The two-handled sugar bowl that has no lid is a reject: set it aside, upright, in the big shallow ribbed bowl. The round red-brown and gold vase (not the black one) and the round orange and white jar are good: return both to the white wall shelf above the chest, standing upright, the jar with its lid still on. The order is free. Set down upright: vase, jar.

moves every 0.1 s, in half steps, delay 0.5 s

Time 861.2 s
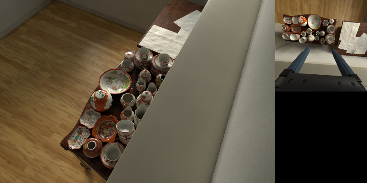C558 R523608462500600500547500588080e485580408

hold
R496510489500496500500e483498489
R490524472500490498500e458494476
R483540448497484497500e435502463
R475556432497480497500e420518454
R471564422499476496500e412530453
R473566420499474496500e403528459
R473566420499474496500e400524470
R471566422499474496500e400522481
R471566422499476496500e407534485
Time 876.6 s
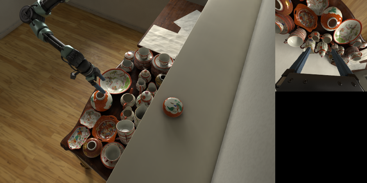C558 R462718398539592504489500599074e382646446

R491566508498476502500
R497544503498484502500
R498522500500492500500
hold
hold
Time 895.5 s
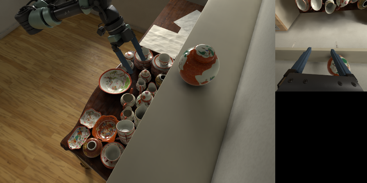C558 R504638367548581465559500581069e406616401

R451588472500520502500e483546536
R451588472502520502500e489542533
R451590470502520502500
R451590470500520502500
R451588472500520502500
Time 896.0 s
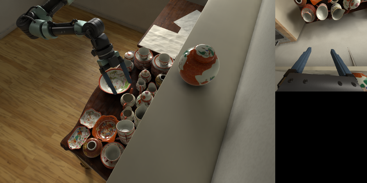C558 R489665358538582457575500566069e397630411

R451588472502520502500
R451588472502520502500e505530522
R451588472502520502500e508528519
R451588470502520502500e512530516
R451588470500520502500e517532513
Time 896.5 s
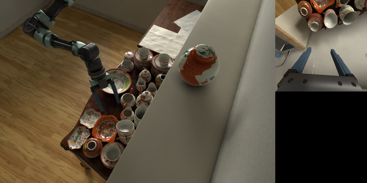C558 R475690350529583452586500551069e394643421

R451588472500520502500e521532510
R451586472502520500500e524530505
R451588472502520500500e529528500
R455590473502520502500
R462592477500520502500
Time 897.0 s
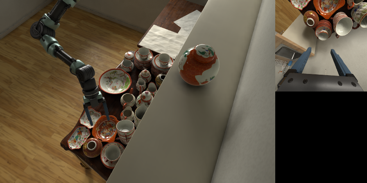C558 R461716342518584449594500533069e397653427

R474594483500520500500
R481590490502518500500
R489570496502514502500
R496546499500510500500
R500522500
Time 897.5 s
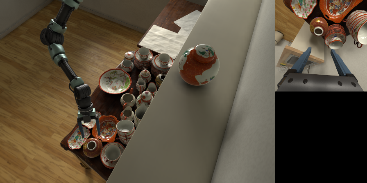C558 R448741334508585448599500514069e404661428

R500506500
hold
hold
hold
R500512490
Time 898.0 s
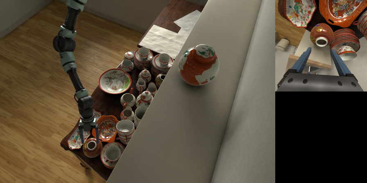C558 R444760332501586449600500501069e417667425

R501524484
R501534487
R501538494
R502532500
R500522500
hold
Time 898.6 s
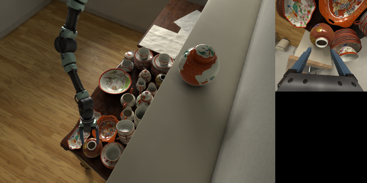C558 R445762331501586448600500501069e419667423

hold
R500500500
hold
R500500500500500500469
hold
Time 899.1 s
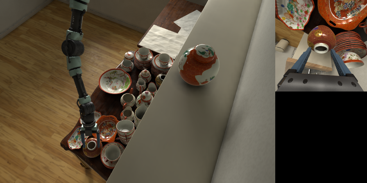C558 R445770330501586448600500501069e429667418

hold
hold
hold
hold
hold
R500496500
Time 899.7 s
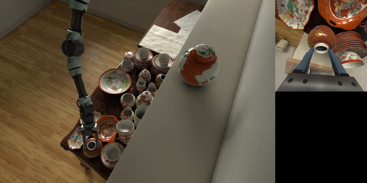C558 R445770329501586448600500501053e429667418

R500484500
R500466500e461494510
R498456500
R498456500
R500468498
hold
R500498500
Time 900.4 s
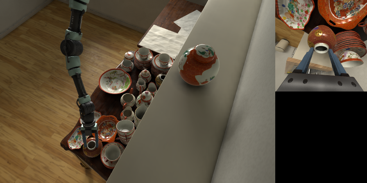C558 R445768330501586449600500501053e427667419

hold
hold
R500492502
R502482500
R500468500500496500500
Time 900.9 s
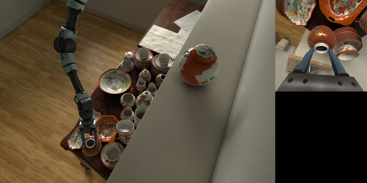C558 R445760330501586449600500501053e419666422

R498454500500494500500
R500438500500494500500e460482506
R502422500500492500500e456474503
R504408501500490500500e452470504
R506398501500488500500e453466502
R509394502500488500500e459462499
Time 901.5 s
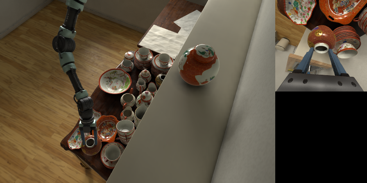C558 R445757330501586449600500502053e417666423

R511392502500488500500e462458494
R517392503500488500500e467456489
R523392501500486500500e476456485
R527392502500486500500e480454484
R534394505498488498500e487454478
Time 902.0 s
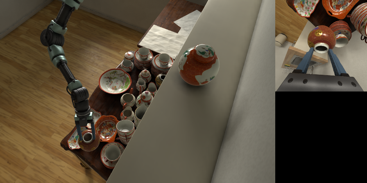C558 R446734330506586449599500511053e404659424

R538396506500488498500e493454475
R541398508500488500500e498452472
R541400510500488500500e502452471
R543398509500486500500e506452470
R543400509498486500500e510450469
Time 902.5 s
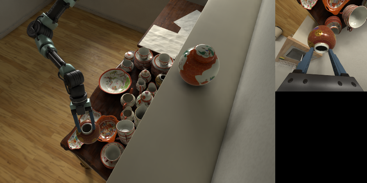C558 R451704331512586450597500523053e396646421

R543400511498488500500e510448471
R544400513500488498500e516444470
R544400513500488498500
R544400513500488500500
R544400515500486500500
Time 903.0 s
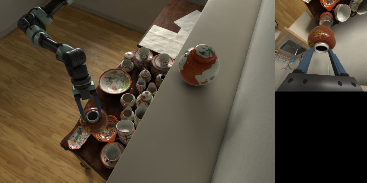C558 R462676333518586452594500535053e396633414

R546402515500486500500e528440476
R546404513498488500500e530436479
R552408511498486500500e540446477
R557416508500486500500e548448477
R566428500500486498500e555452478
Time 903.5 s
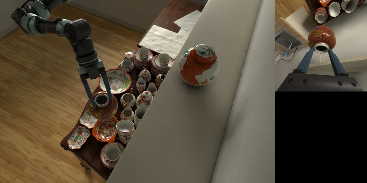C558 R474648336523586454589500546053e401618405

R574442494498486498500e563460478
R583458486498486500500e575468478
R591470476500486500500e586474480
R598484471500486498500e592480482
R600494468498486498500e596486488
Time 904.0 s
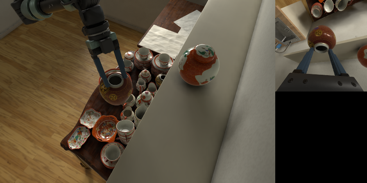C558 R488622340529586458582500558053e411602399

R593504468498488500500e597492494
R585510467498490500500e592494501
R572516472498490498500e579498504
R557522478498492498500e564504505
R539528483e546508502
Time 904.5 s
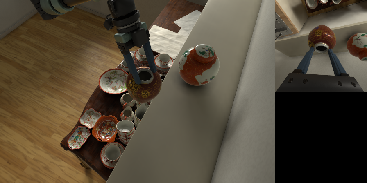C558 R512612335535586463573500568053e434593393

R524528489500498500500e529510502
R513526493e509512502
R505522497500498498500
R500514500
R498506500
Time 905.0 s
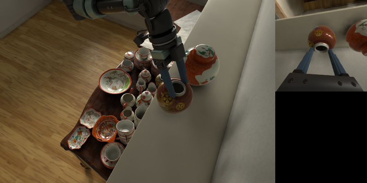C558 R535616327539586467565500576053e458592393

R500502502
hold
hold
hold
R500498500500500500500
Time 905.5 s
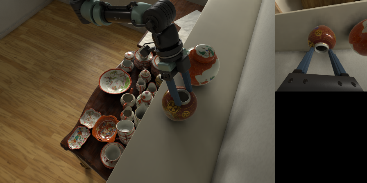C558 R539623325540586467564500577053e461595392

hold
hold
hold
R500500500500500500517
hold
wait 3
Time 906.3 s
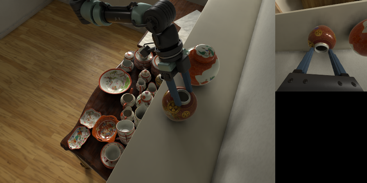C558 R539623325540586467564500577053e461595392

hold
R485488514
R467474528
R448476544500494500500
R433486559500486500500
R424500567502480500500e395520498
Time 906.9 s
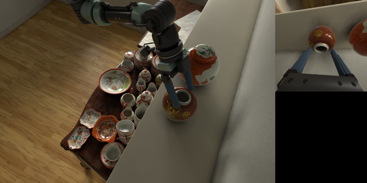C558 R539623325540586467564500577070e461595392

R425512571502476500500e397526506
R428522575502476502500e406534512
R431532578503474503464e417540516
R443546578504472507500e436542516
R455562577506470511500
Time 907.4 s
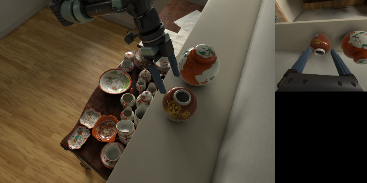C558 R526618336542585469559501581070e445597391

R474576571507472513500
R490588566505474515500e483536508
R498592560506474517500
R500592557506474519500
R502592557504474518500
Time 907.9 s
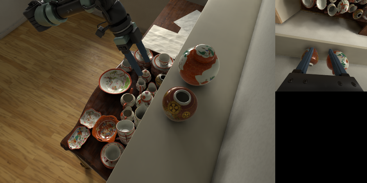C558 R508627357545587481537501593047e420607394

R502592555502474518500e510530500
R500592555500474518500e512526499
R500592555499474516500e514528499
R499592553499472516500e516530499
R499592551499472516500e518526498
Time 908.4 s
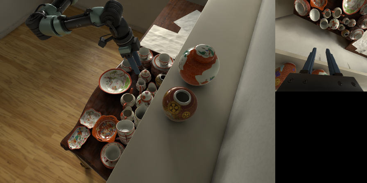C558 R506651375534594495513500599034e416618396

R496592550499472515500
R494592550497472513500
R494592550495472513500
R494590548495472513500
R494592548495470513500
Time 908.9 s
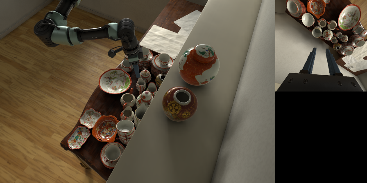C558 R506678390518598502487500599034e420626396

R494592546494470511500e535524501
R491592545494470511500
R492592547494468510500
R490592547492468510500
R489592545492468510500
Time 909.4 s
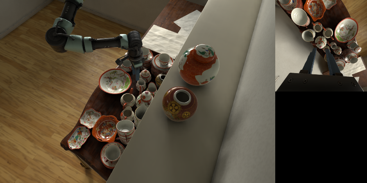C558 R505704404504600502460500592034e426635396

R489592543491468508500
R488592541491468506500
R490594537491468506500
R491596533491466506500
R493596524491466506500
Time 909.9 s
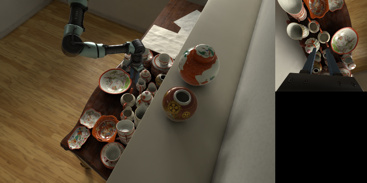C558 R502730417494600495434500575034e437644398

R495590515491470504500
R498570509493476504500
R498546502496484501500
R500522500498492500500
R500506500
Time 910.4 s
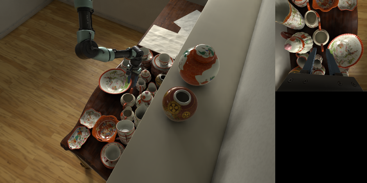C558 R500757428490598484413500550034e449655404

hold
hold
R502512508500496500500
R501528516500492500500
R501542514
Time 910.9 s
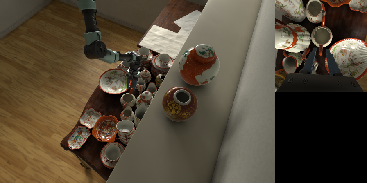C558 R499771429491597477406500535034e457662410

R501548506
R500550502
R500546500
R500536500
R500524500
R500512500
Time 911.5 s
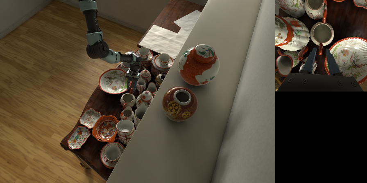C558 R499778432492597477405500532034e459665414

hold
hold
R500500500500500500467
hold
hold
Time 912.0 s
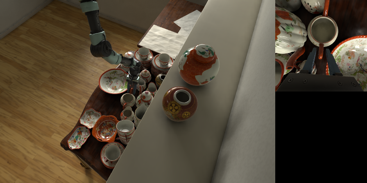C558 R499788432492597477405500532034e461670421

hold
hold
hold
R500496500
R500484500
R502470500
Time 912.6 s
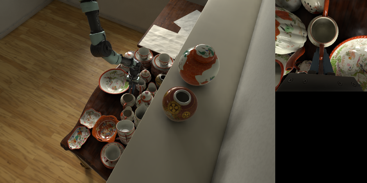C558 R499788432492597477405500532010e461670421

R502456500
R500448500
R498446498
R498448500
R500460500
R502472500
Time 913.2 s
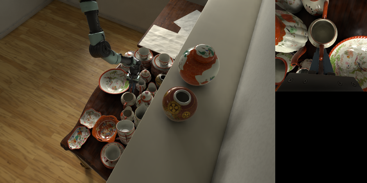C558 R500784432492597477405500532010e460669419

R500486500
hold
R500500500
hold
R500498502
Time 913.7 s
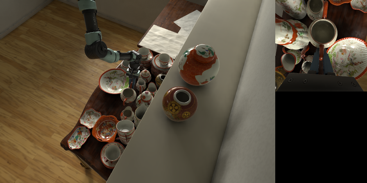C558 R499771432492597477405500532010e458662411

R495496513500506500500
R489494525500516500500
R482492539498524500500
R476490548498530500500
R473492553500534500500
R473494555500534500500
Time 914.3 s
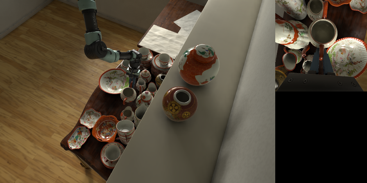C558 R499769432492597477405500532010e457662410

R473496553498534500500
R472498551500534500500
R472502551500534500500
R472506549500532500500
R475518544500528500500
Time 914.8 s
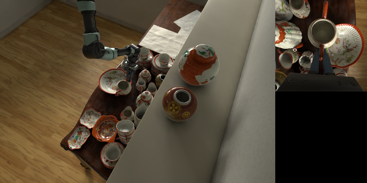C558 R494768444486597480417500556010e454666414

R479532535500524502500
R486546519498514502500
R492558510498506500500
R497558505
R500550502
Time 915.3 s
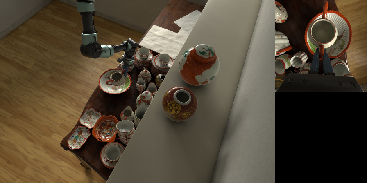C558 R486768459481597486440500580010e449672421

R500538500500500500500
R500524498
hold
R500502500
hold
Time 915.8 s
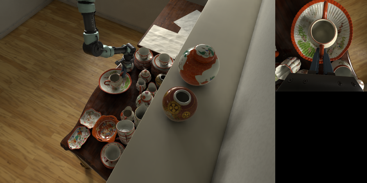C558 R483781463479597487448500585010e449677430

hold
R500500500
hold
hold
hold
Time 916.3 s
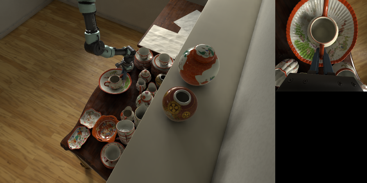C558 R483787463479597487448500585010e451679433

hold
hold
hold
hold
R500500500500500500524
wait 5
R500482500
R500460500
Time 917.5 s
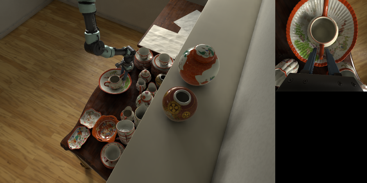C558 R483787463479597487448500585034e451679433

R500440500
R500428500502500500540
R504420499500502500540
R507416496500500500540
R511412496500500500528e491484475
R513408495e492486481
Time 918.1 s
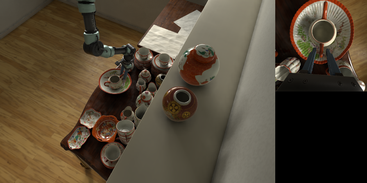C558 R483781463479597487448500585034e450678431

R515410495e499488484
R513418495
R512438497
R508460498e512492491
R504480499e512492491
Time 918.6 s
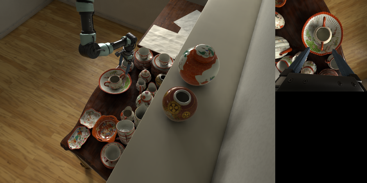C558 R485760462480597487448500585080e447672421

hold
hold
hold
hold
hold
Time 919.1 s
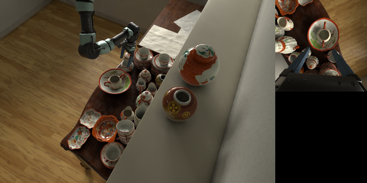C558 R488740461480597487448500585080e448669417

hold
hold
hold
hold
hold
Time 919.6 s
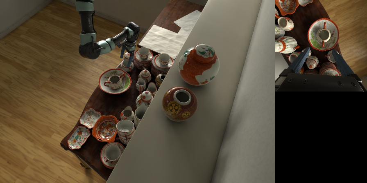C558 R488740461480597487448500585080e448668416

hold
hold
hold
hold
hold
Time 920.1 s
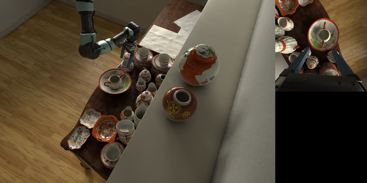C558 R488740461480597487448500585080e448669416

done
